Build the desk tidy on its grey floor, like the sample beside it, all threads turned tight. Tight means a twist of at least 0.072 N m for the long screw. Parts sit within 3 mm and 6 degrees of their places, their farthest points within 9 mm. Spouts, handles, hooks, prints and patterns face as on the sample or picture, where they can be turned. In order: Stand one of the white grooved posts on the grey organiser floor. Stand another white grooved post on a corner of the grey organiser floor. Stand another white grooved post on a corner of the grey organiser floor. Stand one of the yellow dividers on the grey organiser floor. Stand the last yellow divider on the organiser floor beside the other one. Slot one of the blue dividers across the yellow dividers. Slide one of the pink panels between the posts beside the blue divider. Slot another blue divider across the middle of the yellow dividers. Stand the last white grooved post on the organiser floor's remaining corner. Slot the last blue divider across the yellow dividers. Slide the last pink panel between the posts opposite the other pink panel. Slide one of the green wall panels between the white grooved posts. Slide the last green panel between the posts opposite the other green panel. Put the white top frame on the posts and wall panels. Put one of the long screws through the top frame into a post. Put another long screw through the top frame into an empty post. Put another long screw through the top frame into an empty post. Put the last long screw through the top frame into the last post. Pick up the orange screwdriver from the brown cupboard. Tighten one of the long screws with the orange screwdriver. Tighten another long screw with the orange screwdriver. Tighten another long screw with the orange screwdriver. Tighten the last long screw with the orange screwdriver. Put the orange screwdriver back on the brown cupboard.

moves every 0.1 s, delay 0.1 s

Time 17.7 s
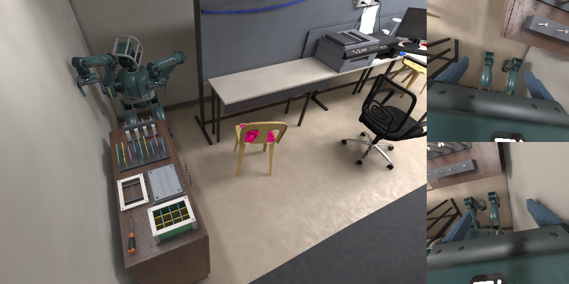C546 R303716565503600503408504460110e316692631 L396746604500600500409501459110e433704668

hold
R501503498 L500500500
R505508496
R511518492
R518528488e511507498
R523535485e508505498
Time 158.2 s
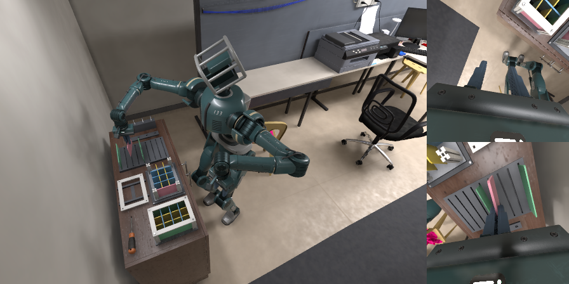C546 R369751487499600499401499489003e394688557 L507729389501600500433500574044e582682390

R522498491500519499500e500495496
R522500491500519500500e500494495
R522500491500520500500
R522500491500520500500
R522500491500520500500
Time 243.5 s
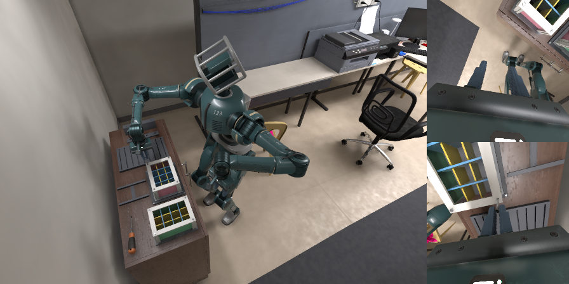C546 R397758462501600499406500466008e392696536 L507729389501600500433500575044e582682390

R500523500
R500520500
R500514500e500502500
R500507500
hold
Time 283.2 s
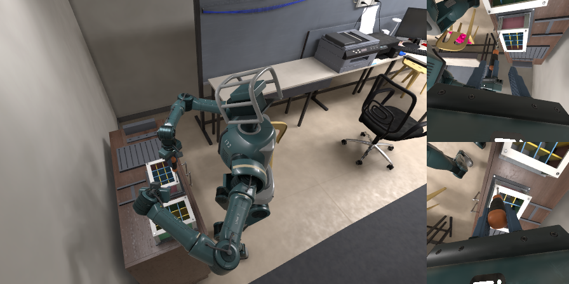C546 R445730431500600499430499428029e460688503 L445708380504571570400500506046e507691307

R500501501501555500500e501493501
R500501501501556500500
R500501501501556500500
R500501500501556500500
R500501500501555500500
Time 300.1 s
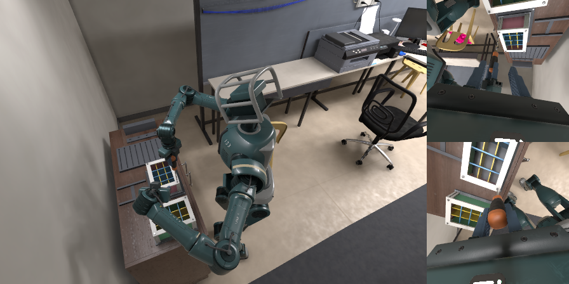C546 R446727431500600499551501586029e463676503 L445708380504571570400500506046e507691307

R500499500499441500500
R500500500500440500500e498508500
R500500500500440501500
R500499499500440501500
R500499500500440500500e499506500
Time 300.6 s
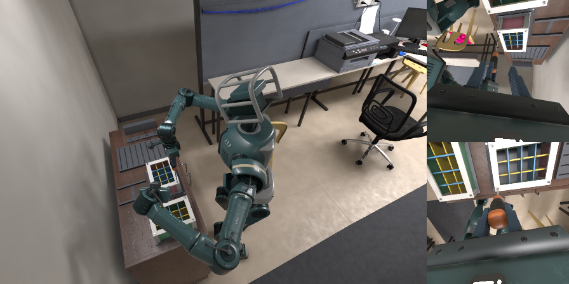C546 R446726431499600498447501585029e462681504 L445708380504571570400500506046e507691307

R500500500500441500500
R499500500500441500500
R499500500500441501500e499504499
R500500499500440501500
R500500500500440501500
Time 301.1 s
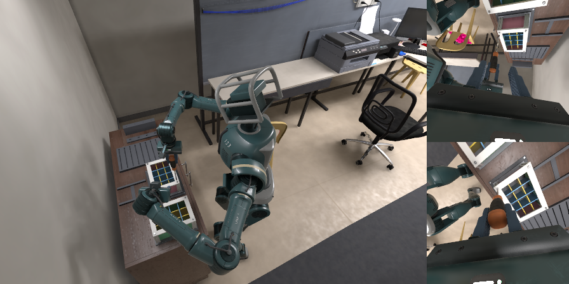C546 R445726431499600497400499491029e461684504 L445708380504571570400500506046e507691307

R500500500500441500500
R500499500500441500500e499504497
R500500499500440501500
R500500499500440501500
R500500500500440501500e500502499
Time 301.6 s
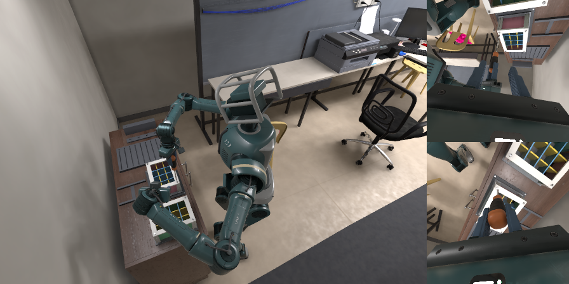C546 R445727431501600497463498407029e460687503 L445708380504571570400500506046e507691307

R500501500500440500500e501495501
R500503500500445500500e501492501
R500502500500465500500
hold
R500500500500498500500
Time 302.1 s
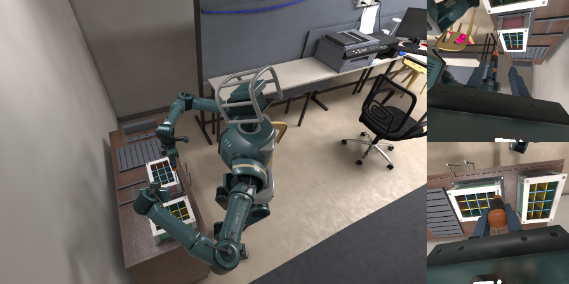C546 R445727430501600498547498412029e460686502 L445708380504571570400500506046e507691307

hold
R500501500
R500505500500503500500
R500509501501507499500
R500507501501513499500
R500502500500517500500
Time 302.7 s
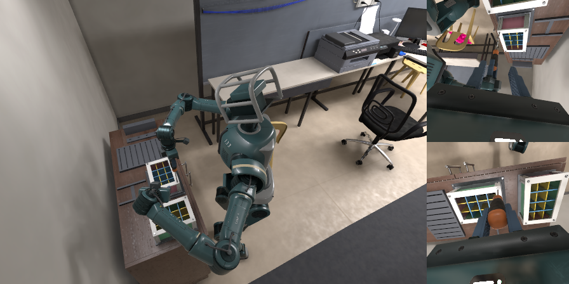C546 R445730431502600499543498410029e460687502 L445708380504571570400500506046e507691307

R500500500500519500500
R500500500500519500500e501495502
R500501500500520500500
R500501500500520500500
R500501500500519500500
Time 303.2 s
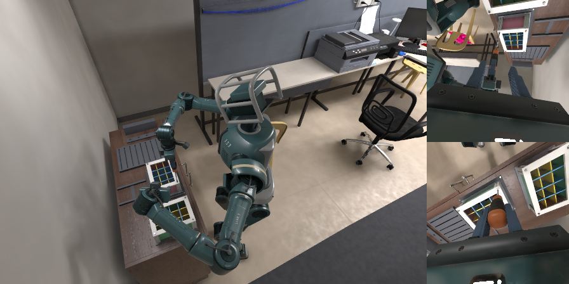C546 R445730431502600498506498400029e460686503 L445708380504571570400500506046e507691307

R500501500500519500500
R500501500500519500500
R500501500500519500500
R500501500500519500500
R500501500500519500500
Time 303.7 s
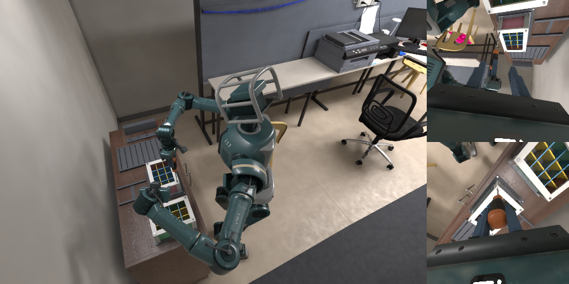C546 R445730431502600497470498405029e461686503 L445708380504571570400500506046e507691307

R500501500500519500500
R500501500500519500500
R500501500500519500500e501494501
R500501500500519500500
R500501500500519500500
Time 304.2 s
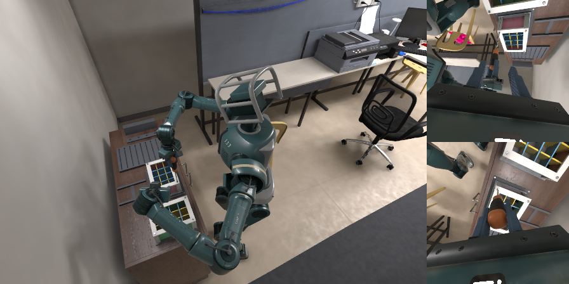C546 R445730431502600497438498421029e461685504 L445708380504571570400500506046e507691307

R500501500501519500500
R500501500501519500500
R500501500500519501500
R500501500500519501500
R499501500500519500500
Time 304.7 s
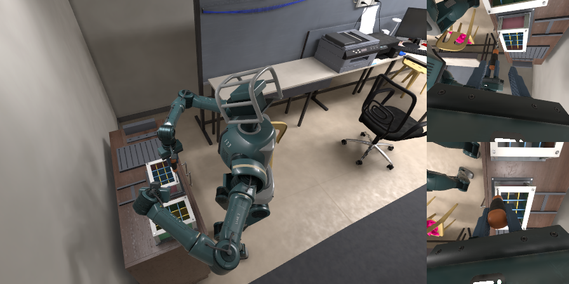C546 R446730431501600497415499448029e461684504 L445708380504571570400500506046e507691307

R499501500500519500500
R499501500500519500500
R499501500500519500500
R499501500500519500500
R500501500501519501500e501495500
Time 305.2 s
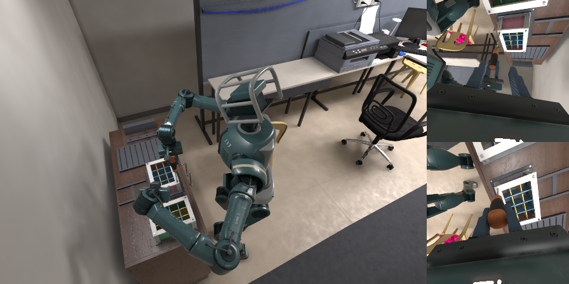C546 R445730431501600497402500480029e461683504 L445708380504571570400500506046e507691307

R500501501501519501500
R499501501500515500500
R499501501500510500500
R499501500501507500500
R500501500501506501500
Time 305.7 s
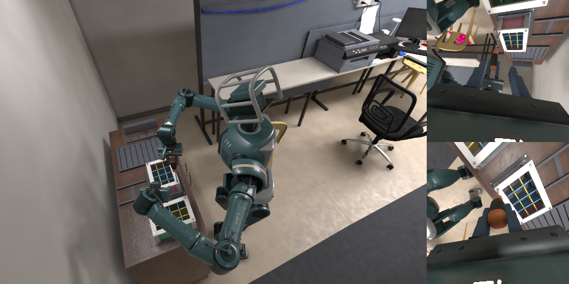C546 R445730431500600496400500507029e461682505 L445708380504571570400500506046e507691307

R500501501501507501500
R500500500500499500500
R499500500
hold
hold
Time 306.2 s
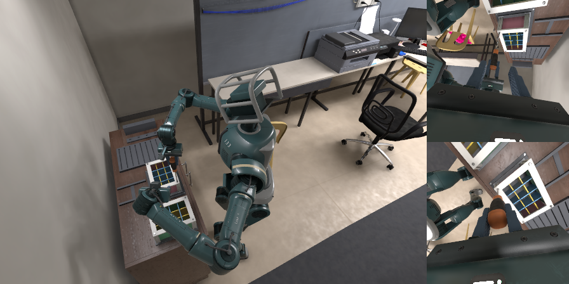C546 R445730431500600497400500509029e461682504 L445708380504571570400500506046e507691307

hold
R500493500
R500485500500498500500
R498478499500495500500
R494476497500489500500
R481483492500476500500
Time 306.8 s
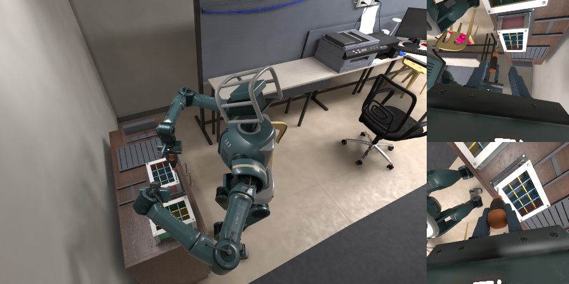C546 R445724431500600497400500505029e462680504 L445708380504571570400500506046e507691307

R469491487500462500500e499500478
R462497484500454501500e499502472
R461498483499452501500e500503469
R461499483499452501500e502503465
R461500484499453501500e505502462
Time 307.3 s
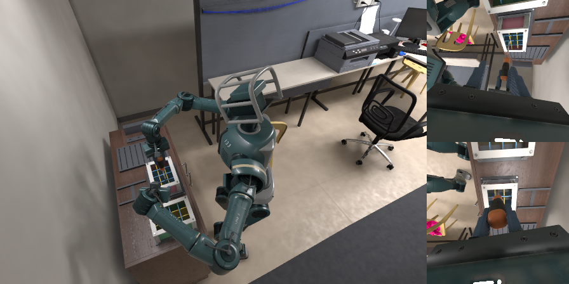C546 R430719425502600497419500442029e461679491 L445708380504571570400500506046e507691307

R469501487500462502500
R479500491500474502500
R489500495500486501500
hold
R499500500500499500500
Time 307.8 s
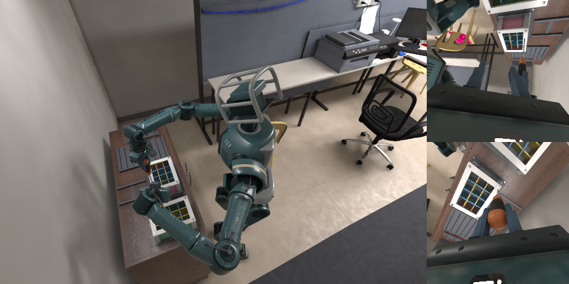C546 R416720420501600498465498406029e464680475 L445708380504571570400500506046e507691307

hold
hold
R501506499500481500500
R501512499500462501500
R500517499500455501500
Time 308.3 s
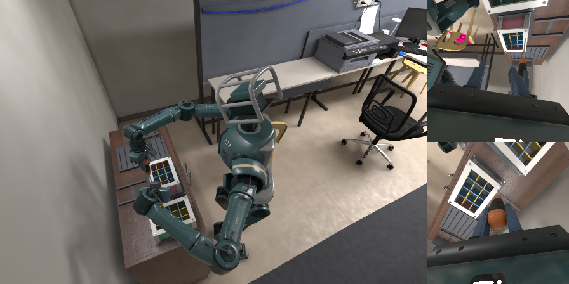C546 R416720419502600498476498403029e464681475 L445708380504571570400500506046e507691307

R500518500500459500500
R500517500500477500500e498507503
R500513500500498500500e499504504
R500507500500517500500e500502504
R500502500499531500500e498502502
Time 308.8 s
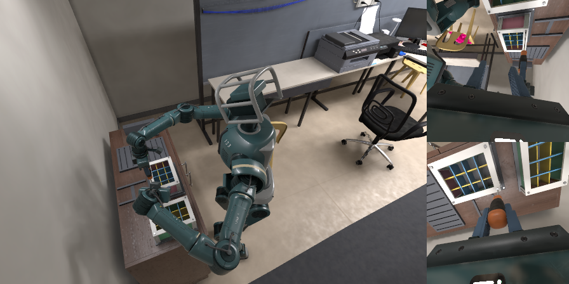C546 R416729419501600499527499404029e462685476 L445708380504571570400500506046e507691307

R499501500499543499500
R499501500499550499500e499499501
R500501500500554500500
R501501500500555500500
R500501500499555500500
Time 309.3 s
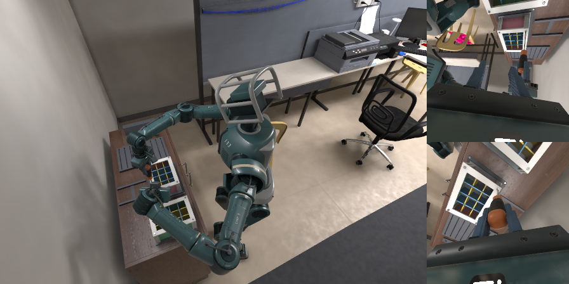C546 R415730419501600498451498413029e462685477 L445708380504571570400500506046e507691307

R500501500499555500500e499498504
R500501500499555500500
R500501500499555500500
R499501499499555500500e500498501
R499501499500555499500
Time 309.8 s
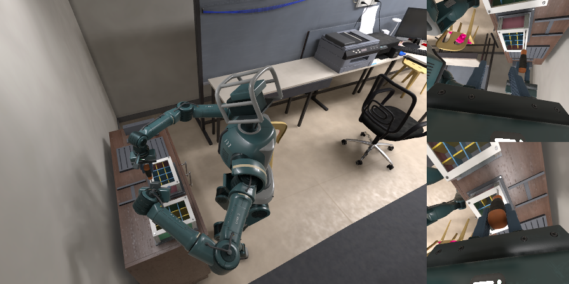C546 R416730420499600497401499486029e462685479 L445708380504571570400500506046e507691307

R500501499500555500500
R500501500500555500500
R500501500499555500500e500497501
R500501500499555500500
R500501500500555500500
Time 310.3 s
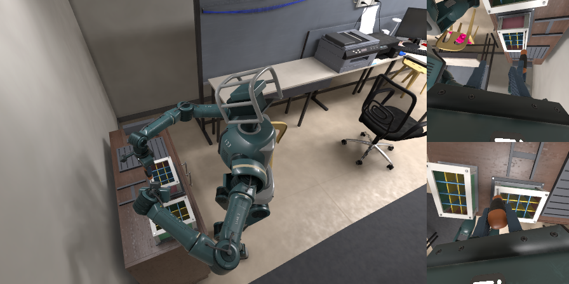C546 R416730419498600498444501583029e462684479 L445708380504571570400500506046e507691307

R499501500500555500500
R499501500500555500500e501497498
R500501500500555500500
R500502500500555500500
R500502500500555500500e501498498
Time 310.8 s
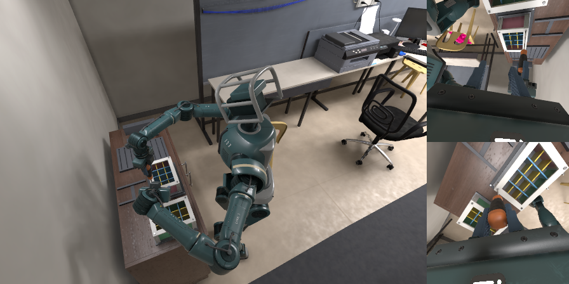C546 R416730419498600499542501591029e462683478 L445708380504571570400500506046e507690307

R499502500500555500500
R499502500500555499500
R500502500500555499500
R500501500500551500500e500497498
R500497500501532500500
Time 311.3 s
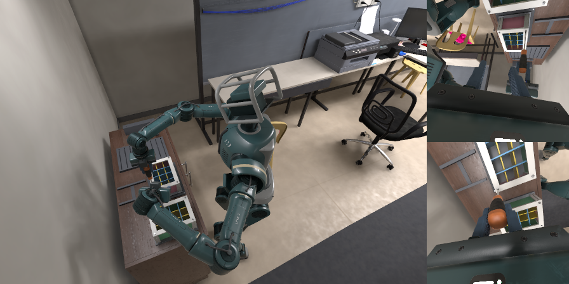C546 R416730419500600499599500512029e463683477 L445708380504571570400500506046e507691307

R500493500501508500500
R501491500501477500500
R500494500500453500500
R500497500500443500500e500499502
R500499500500441500500
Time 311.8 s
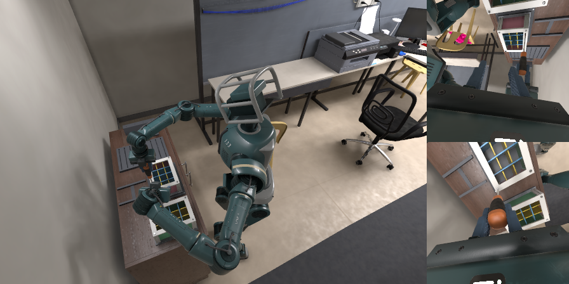C546 R416727419500600500598500519029e463681476 L445708380504571570400500506046e507691307

R500499501500440500500
R500500501500440500500
R500500500500441500500e500501504
R500500500500440500500
R500499500500441500500
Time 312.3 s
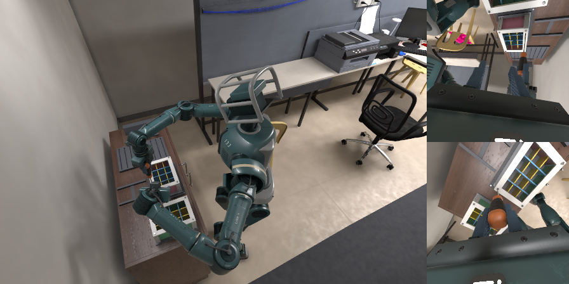C546 R416727419498600499528501596029e463682477 L445708380504571570400500506046e507691307

R500499500500440500500e500500502
R500500500500441501500
R500500500500440501500
R500500500500440500500e500501500
R499500500501441500500
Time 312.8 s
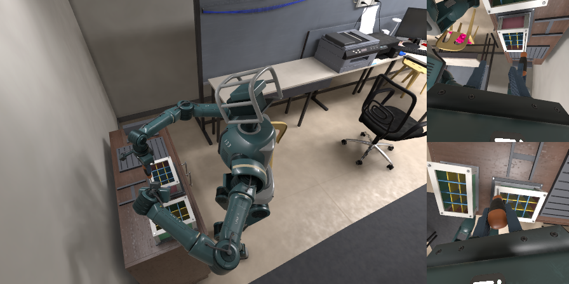C546 R416727419498600497435501576029e462683479 L445708380504571570400500506046e507691307

R500499500501441501500
R500500500500441501500
R499500500500441500500e501499499
R499500500500440500500
R500499499500440501500
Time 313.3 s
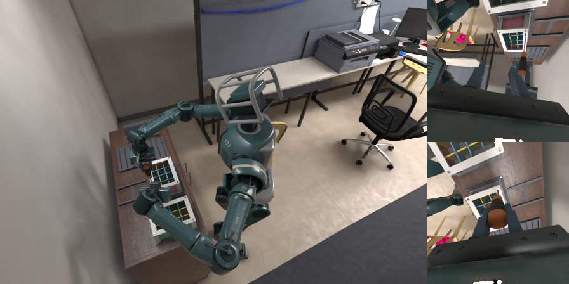C546 R415727420500600497406499466029e462684478 L445708380504571570400500506046e507691307

R501500499500440501500
R500502500500440500500
R500503500500444500500e500501497
R500502499500465500500
R500500499500487501500
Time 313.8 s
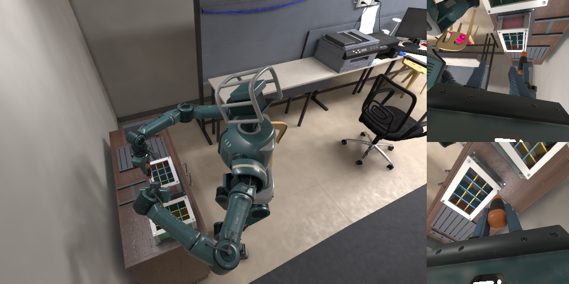C546 R415728419502600497486498401029e462685477 L445708380504571570400500506046e507691307

R500500500
R500500501500500500500
hold
hold
hold
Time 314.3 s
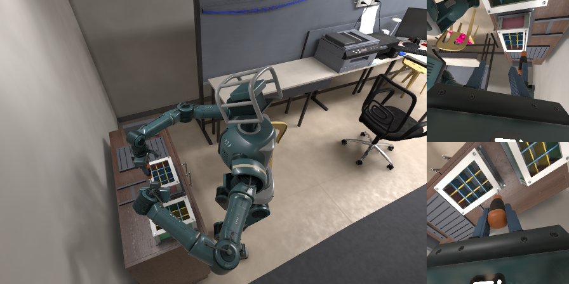C546 R415728419501600498498498400029e462685477 L445708380504571570400500506046e507691307

hold
R500504500500503500500
R500508500500508500500
R500506500500519500500
R500502500500531500500
R500501500500542500500e500499503
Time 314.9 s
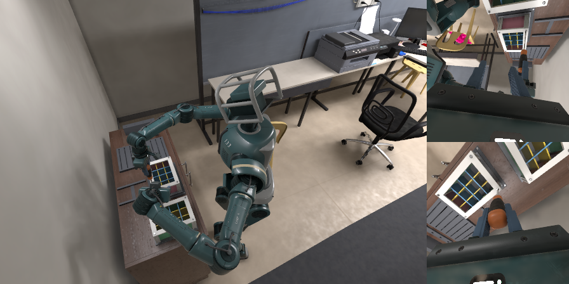C546 R415730419501600498484498401029e462686477 L445708380504571570400500506046e507691307

R500501500500551500500
R500501500500555500500
R499501500499555499500e500498503
R499501501499556499500
R500501500500556500500
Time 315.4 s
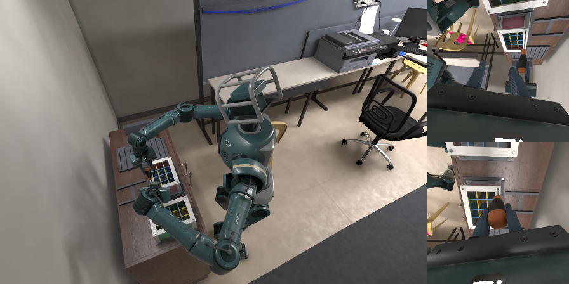C546 R416730419500600497412499452029e462685478 L445708380504571570400500506046e507691307

R500501500500555500500
R500501500500556500500e500498502
R500501500500556500500
R500501500500555500500
R500501500500555500500e501498500
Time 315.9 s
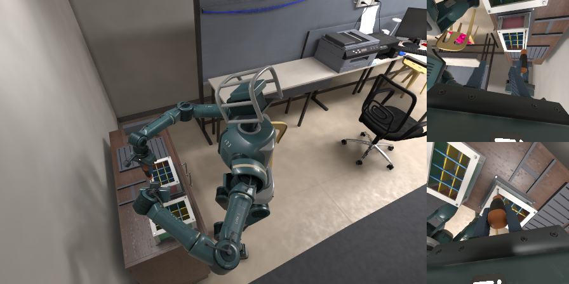C546 R416730419499600498414500551029e462685479 L445708380504571570400500506046e507690307

R500501500500556500500
R500501500500556500500
R500501500500555500500e501497499
R500501500500555500500
R500501500500556500500
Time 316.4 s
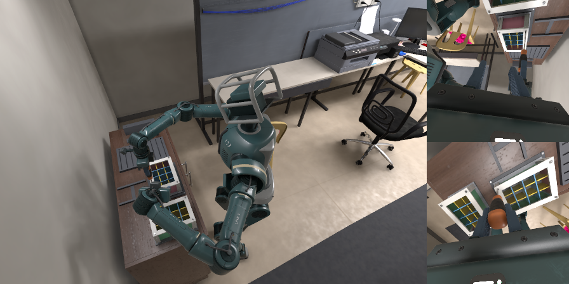C546 R416730419498600499500501600029e462684478 L445708380504571570400500506046e507691307

R500501500500556500500
R500501500500556500500e501498498
R500502500500556500500
R500502500500556500500
R499502500500555499500e501498496
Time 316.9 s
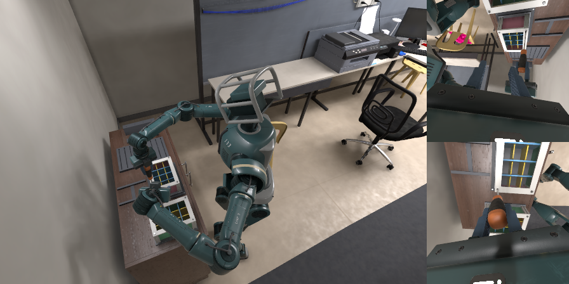C546 R416730419499600500586501551029e463683477 L445708380504571570400500506046e507691307

R499501500500551499500
R500497500500533500500
R501492500501509500500
R500491500500478500500
R500494499500453500500
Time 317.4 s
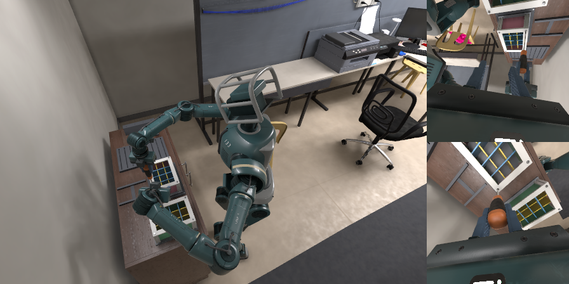C546 R416728419500600500599500486029e463682476 L445708380504571570400500506046e507691307

R500498501500442500500e500499502
R500499500500441500500
R500499500500441500500
R501500500500440500500
R500500501500441501500e498499504
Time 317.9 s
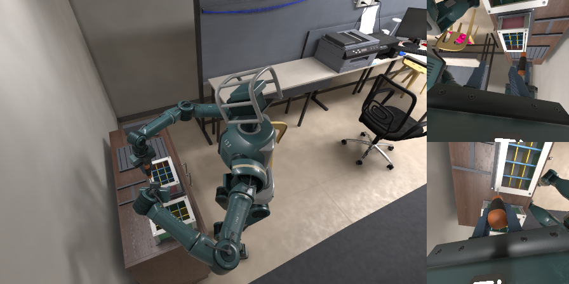C546 R416727419499600500566501575029e463682476 L445708380504571570400500506046e507691307

R500499501500440501500
R500499500500440500500
R500500500501440500500
R500500500501441500500e500501500
R500500500500441500500
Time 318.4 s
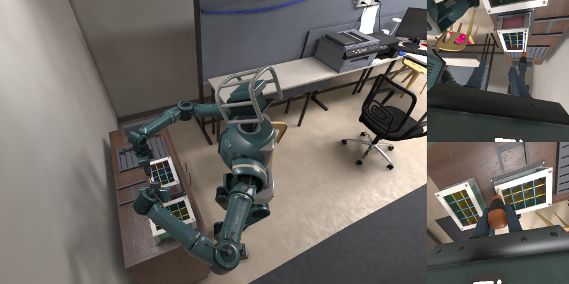C546 R416727419498600498463501593029e462683478 L445708380504571570400500506046e507691307

R499499500500440500500
R499500500500440500500e501500501
R500500500500440500500
R500499500500440501500
R500499499500440501500
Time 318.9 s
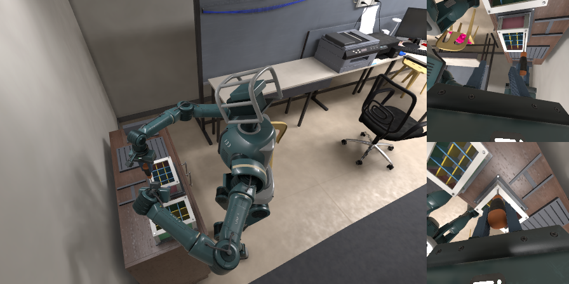C546 R416727420500600497400500509029e462684478 L445708380504571570400500506046e507691307

R500500499500440500500e501499497
R499500500501441500500
R500500500500441501500
R500502499500440500500
R500504500500445500500
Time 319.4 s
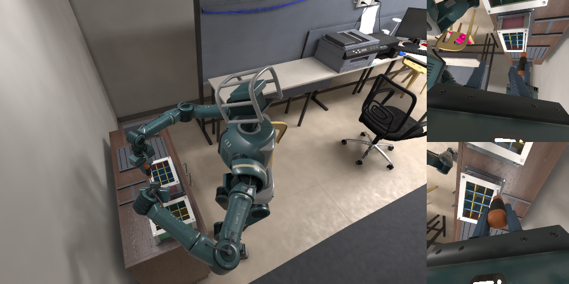C546 R416727419501600497447498415029e462684477 L445708380504571570400500506046e507691307

R500507499500468500500e500502499
R500508500500495500500e500500502
R500505500500517500500
R500502500500531500500
R500501500499542500500
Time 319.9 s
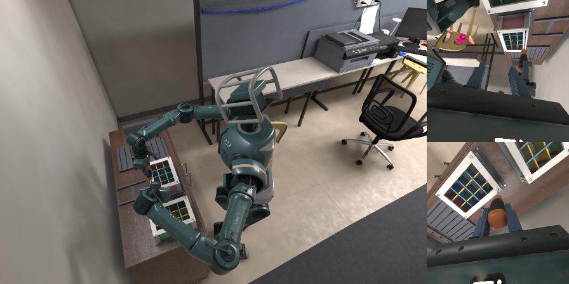C546 R415730419501600498483498401029e462686477 L445708380504571570400500506046e507691307

R500501500499550500500
R500501500500555500500e500499504
R500501500500556500500
R500501500499556500500
R499501500499555500500e500497503
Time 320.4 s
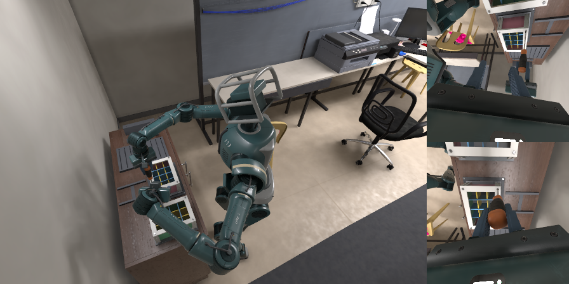C546 R416730419500600497412499453029e462686478 L445708380504571570400500506046e507691307

R499501500499555499500
R500501500500556500500
R500501500500556500500
R500501500500555500500
R500501500499555500500e500496501
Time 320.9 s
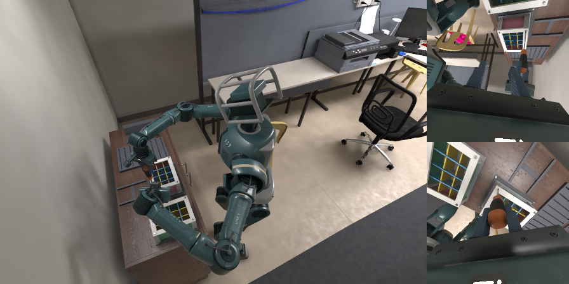C546 R416730419499600498414500551029e462685479 L445708380504571570400500506046e507691307

R500501500500556500500
R500501500500556500500
R500501499500555500500
R500501500500555500500
R500501500500555500500e501498498
